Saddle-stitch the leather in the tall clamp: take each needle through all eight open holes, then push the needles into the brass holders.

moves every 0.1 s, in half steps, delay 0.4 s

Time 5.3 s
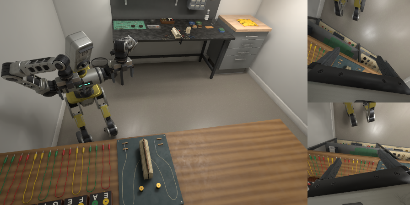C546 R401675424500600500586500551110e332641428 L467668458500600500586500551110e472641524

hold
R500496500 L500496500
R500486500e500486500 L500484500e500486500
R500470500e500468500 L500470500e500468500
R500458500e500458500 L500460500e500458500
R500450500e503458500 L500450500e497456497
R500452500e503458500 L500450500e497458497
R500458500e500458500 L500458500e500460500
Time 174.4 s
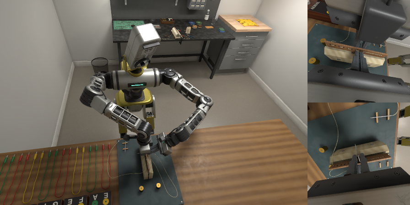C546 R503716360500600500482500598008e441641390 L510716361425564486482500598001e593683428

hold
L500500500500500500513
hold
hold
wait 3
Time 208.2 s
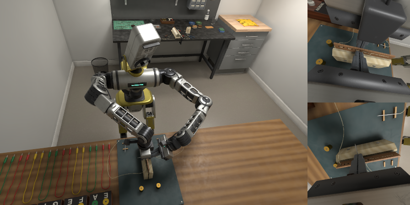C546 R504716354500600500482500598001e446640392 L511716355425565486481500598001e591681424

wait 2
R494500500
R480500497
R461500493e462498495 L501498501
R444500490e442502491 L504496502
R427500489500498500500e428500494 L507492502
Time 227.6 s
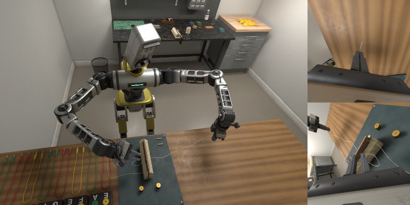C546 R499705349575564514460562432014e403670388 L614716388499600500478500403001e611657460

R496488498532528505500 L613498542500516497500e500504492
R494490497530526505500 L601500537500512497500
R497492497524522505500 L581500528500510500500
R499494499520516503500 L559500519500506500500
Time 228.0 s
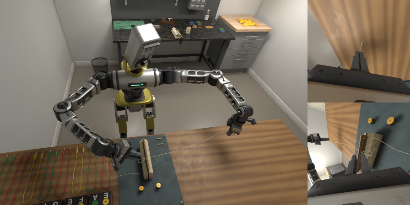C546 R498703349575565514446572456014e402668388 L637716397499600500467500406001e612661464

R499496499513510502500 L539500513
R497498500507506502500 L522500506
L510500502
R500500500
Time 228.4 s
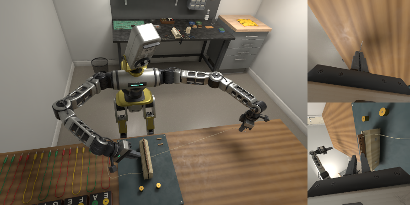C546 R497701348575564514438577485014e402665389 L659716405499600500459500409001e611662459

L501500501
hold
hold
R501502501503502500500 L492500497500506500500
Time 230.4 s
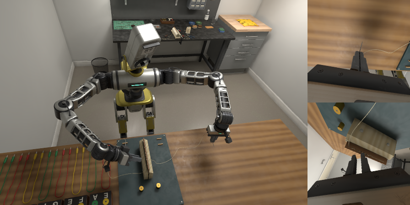C546 R499708348579560515451547574014e404664388 L601716381501600500400501505001e609658454

R504512502535526505500 L388500454499562501500e447490432
R510512502528520504500 L388502454500564503500
R514512503520514501500 L387498453500564500500
R517512503510508502500 L388498454500562500500
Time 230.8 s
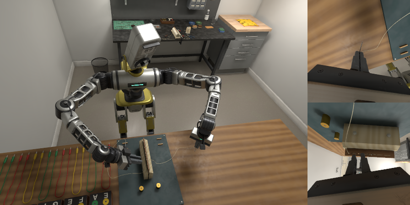C546 R500711347580559515468520593014e405663388 L576715371501600500415501552001e601655440

R518512505 L392498456500560500500
R517508503500500500500 L401500462500550500500
R511506500 L410502469499536501500
L427504478499520501500
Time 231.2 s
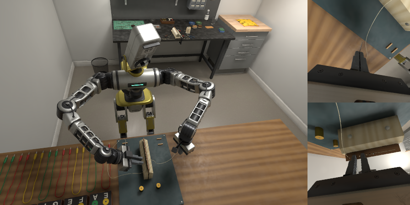C546 R503714348581557515482500598014e407663387 L551715361501600500449500586001e588654425

L442504485
L456502492
R500500500 L470500495
L486500497
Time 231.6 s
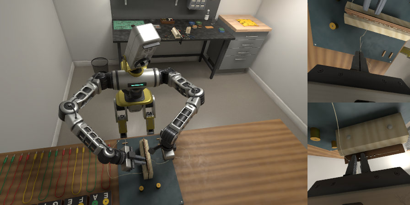C546 R506716348580558515482500598014e410664386 L528715353501600500481500598001e568656412

hold
L500500500
hold
hold
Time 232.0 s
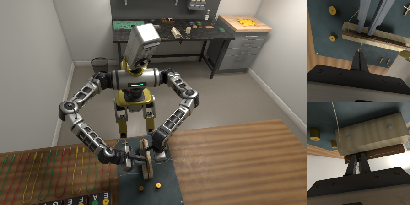C546 R506716348580558515482500598014e410664386 L521716351501600500482500598001e563657410

hold
L499500499
L496500498
L493500498501502499500
L490500498
L490500498
L490500498
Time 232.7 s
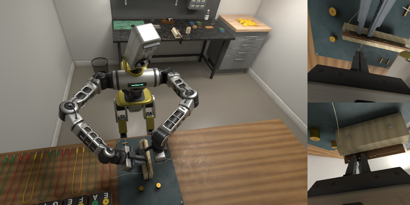C546 R506716348580558515482500598014e410664386 L521716351501600500481500598001e563657410

L490500498
L490500498
L490500498
L487500498
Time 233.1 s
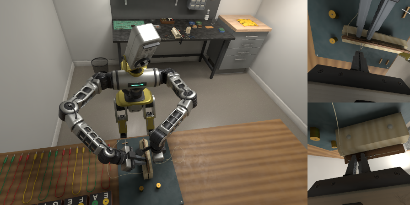C546 R506716348580558515482500598014e410664386 L519716351501600501482500598001e561657409

L487500498
L490500498
L490500498
L490500498
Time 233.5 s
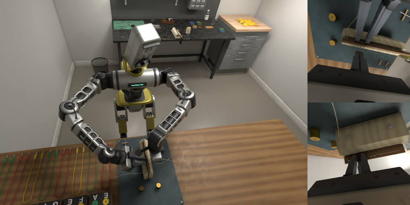C546 R506716348580558515482500598014e410664386 L517716351501600501482500598001e559657409

L490500498
L493500498
L494500500
hold
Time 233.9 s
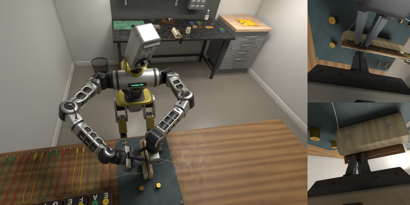C546 R506716348580558515482500598014e410664386 L515716350501600501482500598001e556658408

hold
hold
hold
R500500500500500500486
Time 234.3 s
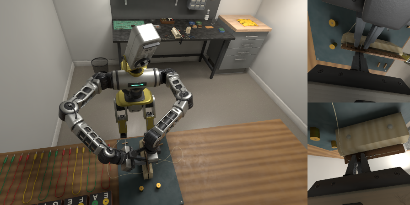C546 R506716348580558515482500598014e410664386 L513716350501600501482500598001e555658408

hold
hold
hold
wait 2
L500500500500500500510
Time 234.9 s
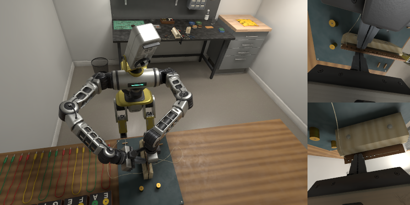C546 R506716348580558515482500598001e410664386 L513716350501600501482500598001e555658408

hold
hold
hold
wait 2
L500500500499500501500
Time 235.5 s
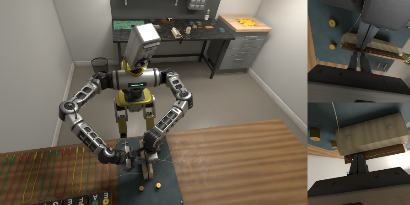C546 R506716348580558515482500598001e410664386 L513716350501600501482500598010e555658408

R497500500 L500500500498500507500
R493500498 L500500500497500514500
R490500498 L500500500495500524500
R490500498 L500500500495500532500e556510516
R487500498 L500500500493500542500
R487500498 L499500499491500546500
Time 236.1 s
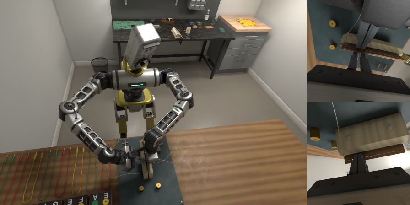C546 R506716348580558515482500598001e410664386 L513716350499600500482500598010e556658408

R489500497 L500502500491500549500
R489500497 L497500500490500551500
R489500497 L497500500491500549500
R489500500 L499500499492500544500
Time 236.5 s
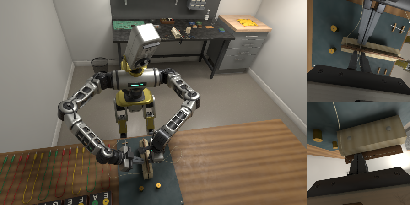C546 R503716348580558515482500598001e408664387 L513716350475597495482500598010e568661411

R489500500 L499500499493500537500
R490500498 L500498500495500527500
R492500497 L499500501497500517500
L500500500498500510500
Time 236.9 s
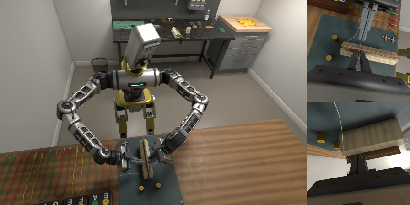C546 R501716347580558515482500598001e406664387 L512716350442580489482500598010e582672417

hold
R500500500 L500500500
hold
hold
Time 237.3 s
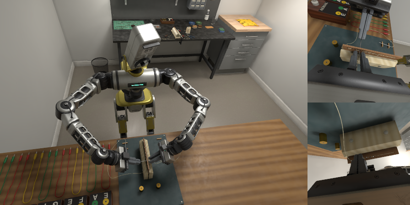C546 R498716347580558515482500598001e405665388 L512716350426566486482500598010e587680421

hold
L500500500500500500489
hold
hold
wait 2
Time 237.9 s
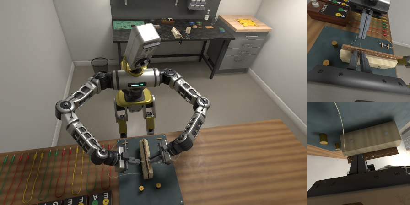C546 R498716347580558515482500598001e405665388 L512716350425564486482500598010e587681421

hold
R500500500500500500510
hold
hold
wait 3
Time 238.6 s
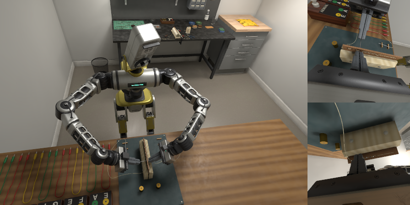C546 R498716347580558515482500598009e405665388 L512716350425564486482500598001e587681421

R500500500500500503500
R501500501498500507500
R504500502497500514500
R507502502496500525500
R510500502493500537500
R511500503491500546500
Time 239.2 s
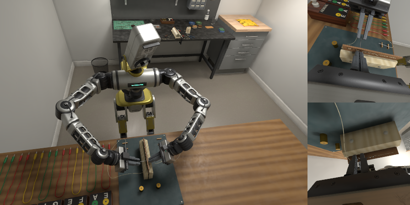C546 R498716347580559515482500598011e405664388 L512716350425564486482500598001e587681421

R511500503490500551500
R513500502490500553500e583454504
R513502502490500553500e585474503
R514500500490500551500e590482506
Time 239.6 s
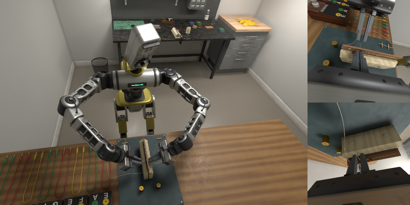C546 R500716347565575512482500598011e412656387 L512716350425564486482500598001e587681421

R513500502491500546500e586492507
R511500503492500541500e576502508
R508500503493500531500e559502510
R506500500497500520500e541504508
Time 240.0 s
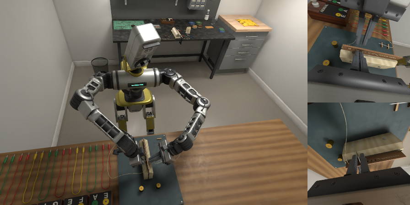C546 R503716348530595506482500598011e429645388 L512716350425564486482500598001e587681421

R503500500498500510500
hold
hold
hold
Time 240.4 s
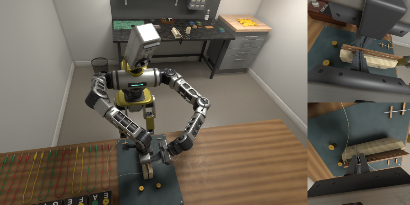C546 R505716348503600501482500598011e446644390 L512716350425564486482500598001e587681421

R500500500500500500489
hold
hold
hold
hold
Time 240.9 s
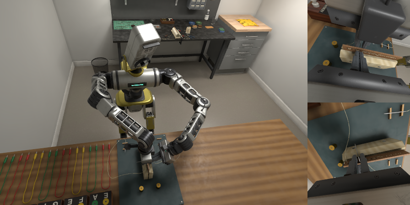C546 R505716348500600500482500598011e449645390 L512716350425564486482500598001e587681421

hold
L500500500500500500514
hold
hold
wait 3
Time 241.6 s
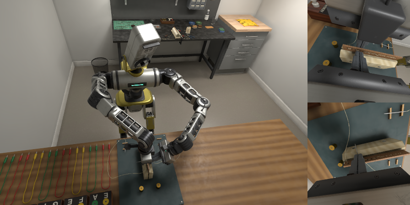C546 R505716348500600500482500598001e449645390 L512716350425564486482500598005e587681421

R493500498
R483500497e478504494
R466500493e462502492 L500498500
R447500490 L503496500
R430498489500498500500 L508492503
R415500489500494500500 L514486503
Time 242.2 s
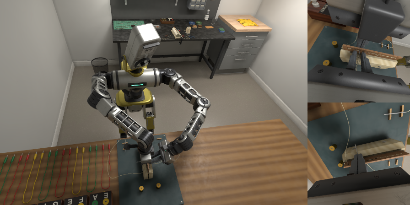C546 R504716348500600500482500598001e448645390 L512716350425564486482500598014e587681421

R400502493500490500500e407498500 L516482502504496502500
R386500495500488500500e392504505 L514484500510492502500
R377498498500484500500 L510486502517486503500
R376498499501484501500e395514519 L507488502524478505500
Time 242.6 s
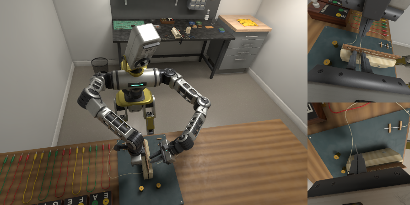C546 R491716346500600500481500598001e438644389 L514714350425564486482500598014e588680422

R376500499501484501500e397522525 L506490500530474505500
R377502498500484500500 L504490499534472507500
R377500498500484500500e411526537 L504490499534472507500
R376500499501484501500e417534540 L506490500534472507500
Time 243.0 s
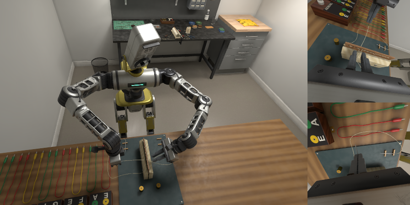C546 R466716345500600500471500596001e415643391 L516711350425564486474490596014e589678423

R374500498501484501500e428528543 L506488500534472507500
R377500498500484500500 L504488499532472505500
R377500498500484500500 L504490499532472505500
R377500498500484503500 L504490499534472507500e500478503
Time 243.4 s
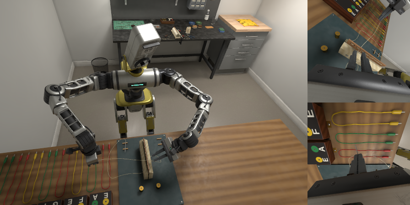C546 R438716345500600500459500591001e394649398 L517709350425564486455466583014e590676423

R377500498499484501500e458530537 L506490500534472507500e501480501
R376500499500482500500 L506488500534472507500
R373500499501482501500 L506490500534472507500
R376500496500484503500 L504488499532472505500
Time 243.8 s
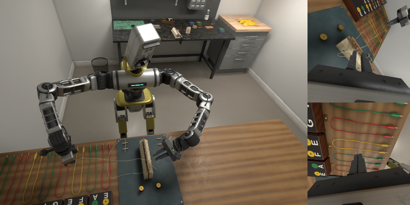C546 R411716345501600500448500586001e379655408 L518706350425564486442445560014e590673423

R378500496499484501500 L506488497532472505500
R383500498500484500500 L504490499532472505500
R397500498500486500500 L506490500530474505500
R418500497499490501500 L504492502525478506500
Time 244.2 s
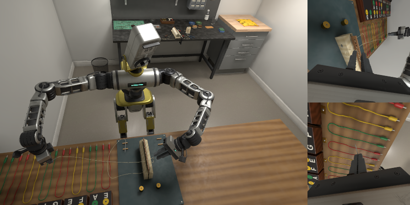C546 R383716344500600500438500578001e371660415 L520704350425564486435430530014e590669424

R441500498 L503494500520484503500
R460498499 L501496499513490502500
R477500499
R490500498
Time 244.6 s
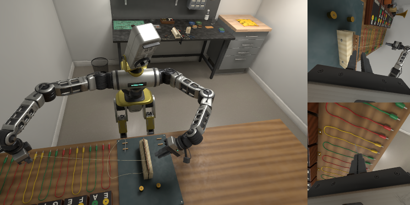C546 R359716344501600500430500571001e370663416 L521701350425564486435424499014e590666424

L500500500500500500500
hold
R500500500
hold
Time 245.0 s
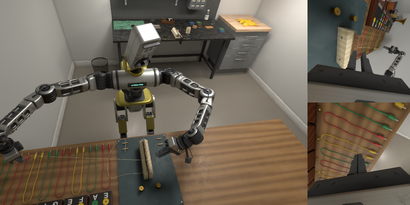C546 R351716344500600500429500570001e372663413 L521701350425564486437423489014e590665424

R506500500501496501500 L500500500503498500500
R516500499501490501500 L500502500507494502500
R537500498500480500500 L497506500514488503500
R562500499500466500500e493490513 L497510500522480506500
R586500498500452500500 L497512497531474509500
R609498499500442500500 L497512497536470510500
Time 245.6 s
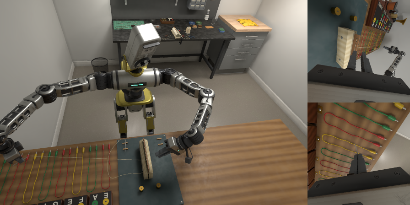C546 R351716344500600500428500570001e372663413 L521701350425564486437423488014e590665424

R622498498501434499500 L496514498539468510500
R627498498501430499500 L497514497541466511500
R630500498501430499500 L497516497541466511500
R629500497499432499500 L497516497541466511500e496494496
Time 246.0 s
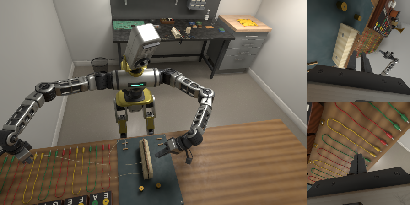C546 R364716344499600500413499550001e371661416 L521703349424563486444424467014e590666424

R627500498499432499500 L496514498541468511500
R629498497501430499500e542480460 L496514498541468511500
R630500498501430499500e552480454 L496514496542468510500
R630500498500432500500e558482454 L497514497542468510500
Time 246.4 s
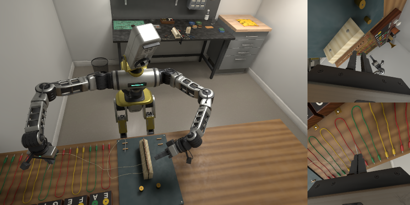C546 R392715343499600500400499500001e373660413 L520706349422561486462437432014e590666423

R627500498500432500500 L496514498541468511500
R627498498500430497500 L496514498541470511500
R626500497501430499500 L494516497538474508500
R626500497500432500500 L490514495531478507500
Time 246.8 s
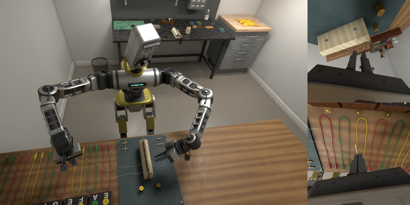C546 R421715343500600500414500449001e382656404 L519709348421560485487460409014e588665423

R629498497499432499500 L486512497520484506500
R629498497499432499500 L483512497508492503500
R622500501500438500500e601500476 L480510497
R612500502500448500500 L483508497
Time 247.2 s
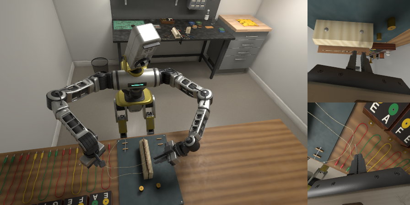C546 R449715342500600500452500412001e398655393 L518712348420558485511490401014e587665422

R595500504499464499500 L490506498500500500500
R576504508499482499500
R555504509
R539502507
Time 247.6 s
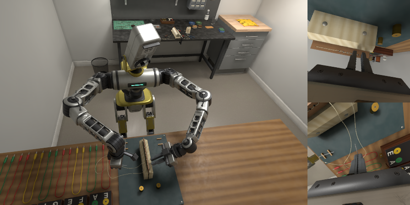C546 R477715342500600500501500400001e420655386 L514715347420557485518500402014e585666420

R525500504
hold
hold
hold
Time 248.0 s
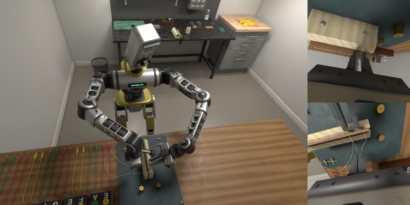C546 R494716343500600500519500402001e435657384 L513716347420557485518500402014e585666419

hold
hold
R500500500
R503500500501500499500
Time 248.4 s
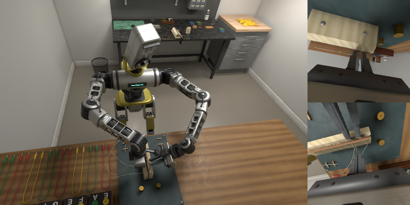C546 R498716344500600500518500402001e438657384 L513716347420557485518500402014e585666419

R507502502
R510502502
R510500502
R510500502
R510500502
R510500502
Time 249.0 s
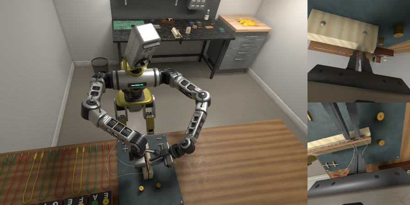C546 R498716344501600500518500402001e438657384 L513716347420557485518500402014e585666419

R510500502
R510500502
R511500503
R511500503
